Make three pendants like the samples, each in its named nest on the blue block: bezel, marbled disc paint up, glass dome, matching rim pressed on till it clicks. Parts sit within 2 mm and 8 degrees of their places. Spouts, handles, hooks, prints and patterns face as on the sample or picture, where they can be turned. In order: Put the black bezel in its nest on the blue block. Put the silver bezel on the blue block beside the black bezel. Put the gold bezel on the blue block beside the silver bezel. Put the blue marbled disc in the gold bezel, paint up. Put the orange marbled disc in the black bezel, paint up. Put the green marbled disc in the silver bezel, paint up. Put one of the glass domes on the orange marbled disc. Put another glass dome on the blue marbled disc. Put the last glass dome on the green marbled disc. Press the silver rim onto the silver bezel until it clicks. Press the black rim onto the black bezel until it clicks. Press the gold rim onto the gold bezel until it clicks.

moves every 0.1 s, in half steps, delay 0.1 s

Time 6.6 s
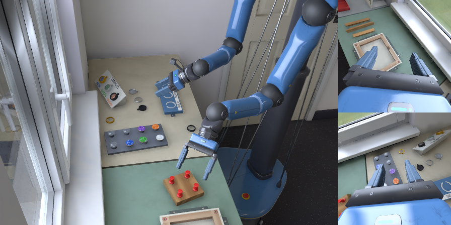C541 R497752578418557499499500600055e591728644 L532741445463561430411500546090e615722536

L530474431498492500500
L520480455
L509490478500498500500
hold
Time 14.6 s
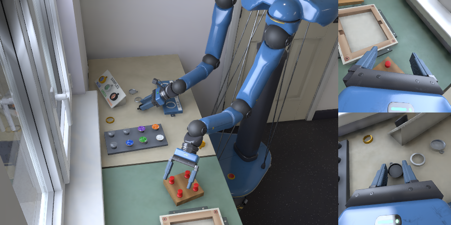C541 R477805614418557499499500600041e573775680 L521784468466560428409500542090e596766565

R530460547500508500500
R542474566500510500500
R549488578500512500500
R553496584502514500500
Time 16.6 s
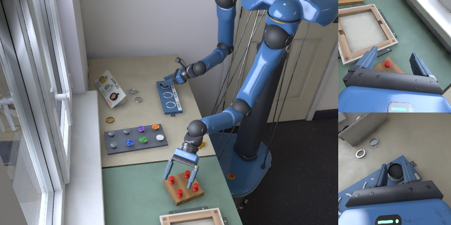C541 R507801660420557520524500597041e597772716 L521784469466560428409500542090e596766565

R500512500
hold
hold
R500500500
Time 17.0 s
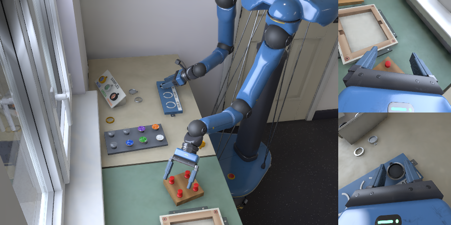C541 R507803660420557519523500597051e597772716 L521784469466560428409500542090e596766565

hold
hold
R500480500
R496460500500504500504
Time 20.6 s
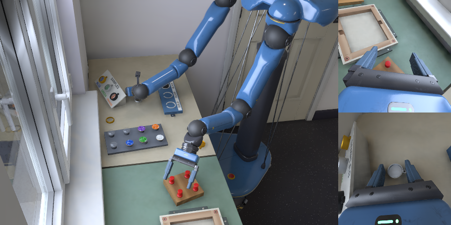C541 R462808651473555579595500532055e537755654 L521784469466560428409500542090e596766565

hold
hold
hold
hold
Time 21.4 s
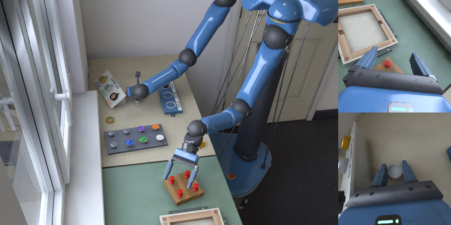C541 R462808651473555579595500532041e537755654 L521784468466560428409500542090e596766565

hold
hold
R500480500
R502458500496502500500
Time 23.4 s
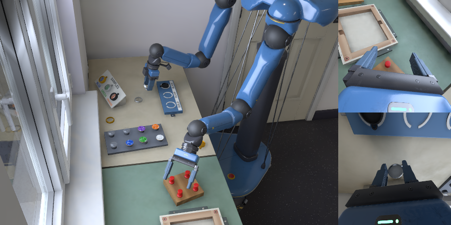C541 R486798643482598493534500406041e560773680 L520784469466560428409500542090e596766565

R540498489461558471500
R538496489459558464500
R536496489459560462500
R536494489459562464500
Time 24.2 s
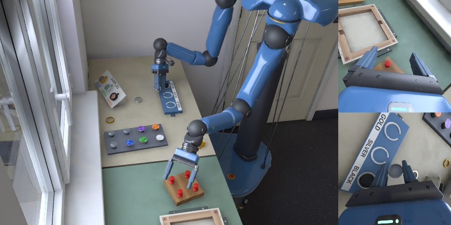C541 R503796639504585448435463433041e571776689 L521784469466560428409500542090e596766565

R532494493484538443500
R532494493478536447500
R530492493472532453500
R526492493469528461500
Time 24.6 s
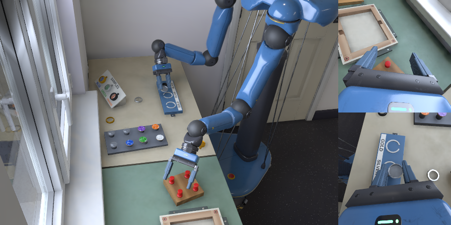C541 R510795638521571433409489460041e572776691 L520784468466560428409500542090e596766565

R520508495475520473500
R510522496485510485500
R502516498
R500506500498502500500
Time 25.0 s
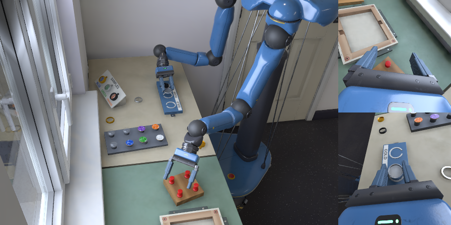C541 R513797637523555420404500473041e578776692 L521784469466560428409500542090e596766565

R500500500
hold
hold
hold
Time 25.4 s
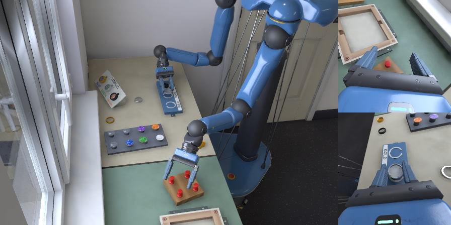C541 R513797637522555419404500473041e579776692 L521784469466560428409500542090e596766565

R502514500
R502528500500498500500
R502528500
R500520500502500500510
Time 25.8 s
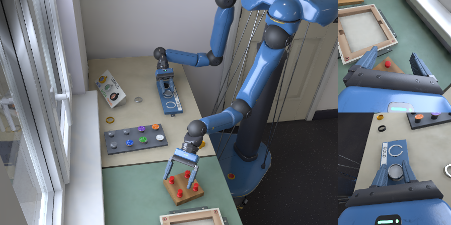C541 R513801636523555420404500472041e579777692 L521784468466560428409500542090e596766565

R502510500
R502504500
hold
hold
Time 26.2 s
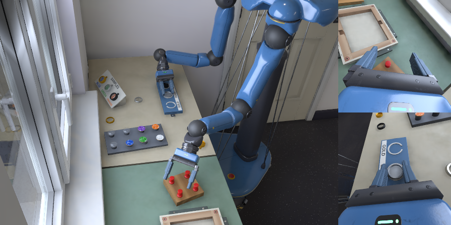C541 R513803636523555420404500473045e579776692 L521784468466560428409500542090e596766565

hold
hold
hold
hold
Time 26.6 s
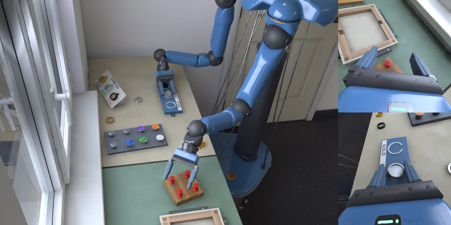C541 R514803636523555420404500473051e580777692 L521784469466560428409500542090e596766565

hold
R500482500 L506500488500498500500
R502464494500500500504 L513500472500496500500
R513460468 L522498453500492500500
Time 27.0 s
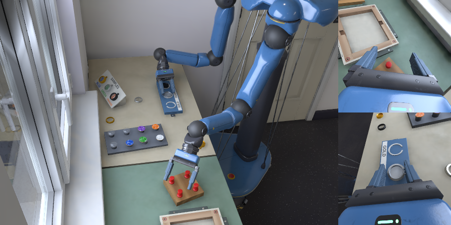C541 R514800636523555420404500473051e579777692 L522784467467560427409500541090e596766564

R528468437 L528498443500490500500
R537486417502498500500 L526500451500490500500
R541500409 L515500467
R543504408500498500500 L509500484500498500500
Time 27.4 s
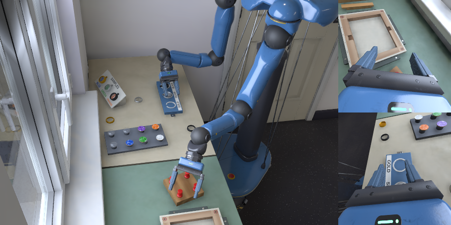C541 R520795622524557421404500472055e581777692 L527784456472561425406500535090e595763559

R543506408 L502498496
R541506407502500502500
R541506407
R543506408500498500500
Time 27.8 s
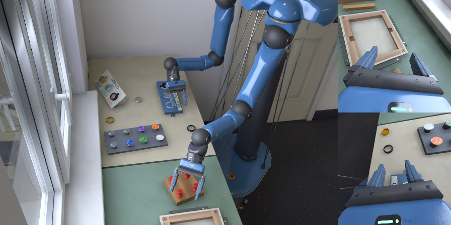C541 R530796601524558422404500471055e581777692 L527784455472560425406500535090e595762558

R543506406502498500500
R541506405
R541506407
R541506407500498500500
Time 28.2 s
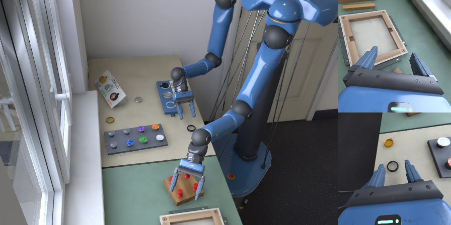C541 R539798580525559423405500470055e577776686 L527784455472560425406500535090e595762558

R541506407502498500500
R541506407502498502500
R539506411
R529504431
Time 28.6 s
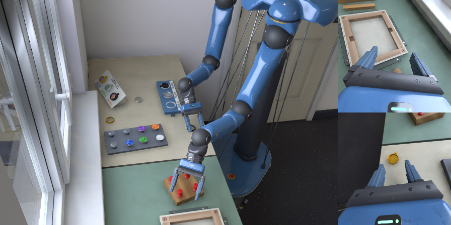C541 R549799559526560424405500468055e572774675 L527784455472560425406500535090e595762558

R520502455502500500500
R509500478
R502500494
hold
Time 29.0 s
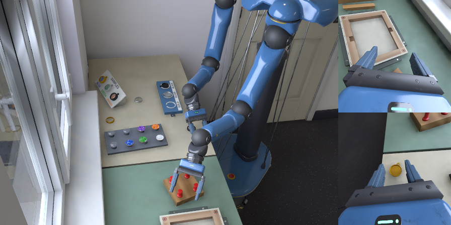C541 R552800551526561425405500468055e571772667 L527784455472561425406500535090e595762558

hold
hold
hold
R504508496
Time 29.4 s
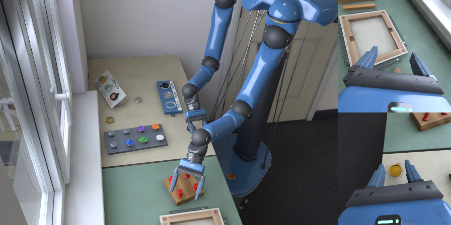C541 R552800551526561425405500468055e571772667 L527784455472560425406500535090e595762558

R506520490
R506526488
R506526492
R504524496
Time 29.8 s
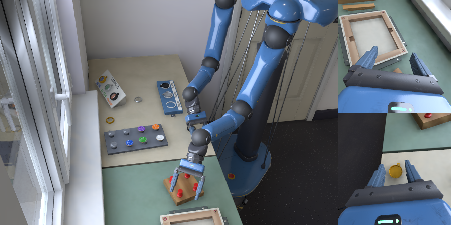C541 R554804549526561425405500468055e571772666 L527784455472560425406500535090e595762558

R502518500
R500510500
hold
hold
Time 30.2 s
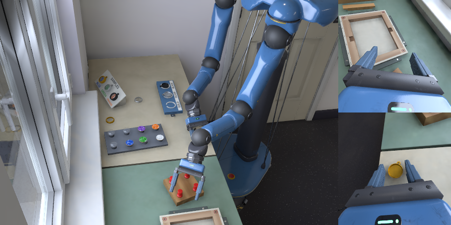C541 R554808548526561425405500468055e571772666 L527784455472560425406500535090e595762558

R500498500500500500483
hold
hold
R500500502
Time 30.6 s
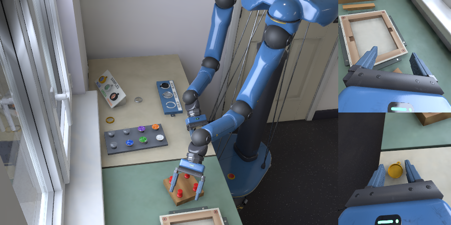C541 R554808548526560425405500468055e571772666 L527784455472560425406500535090e595762558

hold
hold
hold
hold
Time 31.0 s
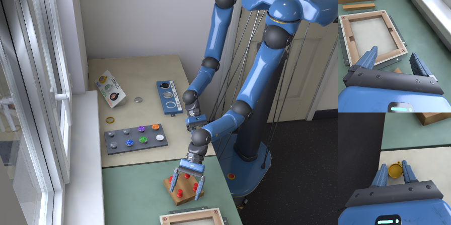C541 R554808548526560425405500468041e571772666 L527784455472560425406500535090e595762558

R500480500500500500496
R500462502502498504500
R496460512509488516500
R491470524519476529500
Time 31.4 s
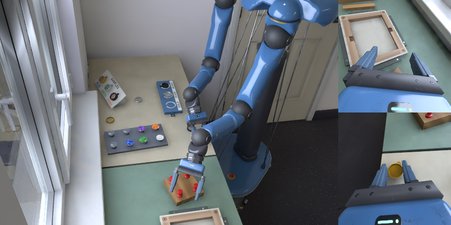C541 R554803549525563426406498466041e571772666 L527784455472560425406500535090e595762558

R485484529521470539500
R483496529518466545500
R483500529512464550500
R483498529504462552500
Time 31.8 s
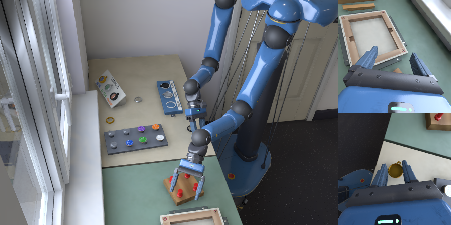C541 R550800555518579441421477444041e569770662 L527784455472560425406500535090e595762558

R485498527496458554500
R483498525490454554500
R483496525484452551500
R485494523480448549500
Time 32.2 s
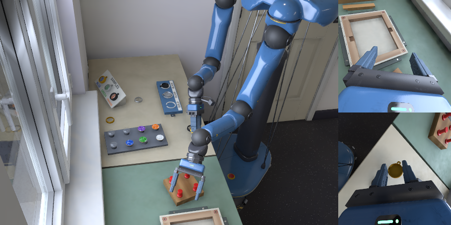C541 R547799561505581441459448425041e572772667 L527784455472560425406500535090e595762558

R487496526484440545500
R487496530494436544500
R487500532508436544500
R487502532518440547500
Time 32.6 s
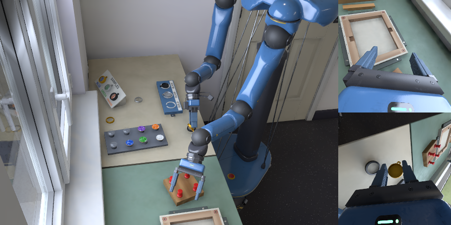C541 R543799568506577437516437424041e574774674 L527784455472560425406500535090e595762558

R485500531520446549500
R483498531516448551500
R481498529510452552500
R481498529504456552500
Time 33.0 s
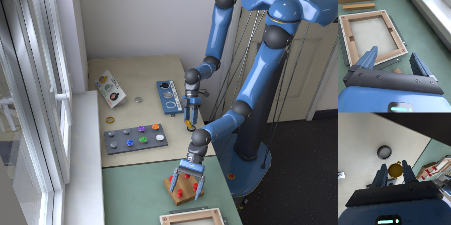C541 R540799575498586449566463435041e573774673 L527784454472561425406500535090e595762558

R483494527496458552500
R483494525490458548500
R483494525494458542500
R483496529503458538500
